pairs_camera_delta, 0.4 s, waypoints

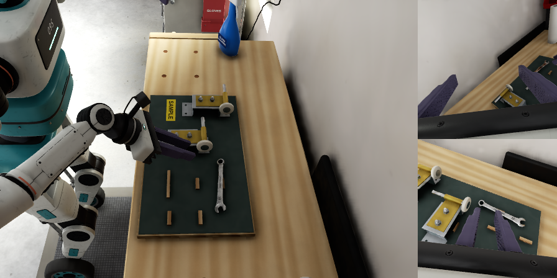R -56 28 927, 69 26 67, 31 73 -61, 30. L -80 -427 1010, 78 63 -4, -58 69 -44, 128. Base. Camera 1747, 5 -65 -76

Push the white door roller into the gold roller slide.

R: position x=-6 y=-4 z=-8 rotation rx=+0.0 ry=-0.1 rz=+0.1 | L: position x=+0 y=+0 z=+0 rotation rx=+0.0 ry=-0.1 rz=+0.0 | base forward=+0 left=+0 turn_left=+0.0
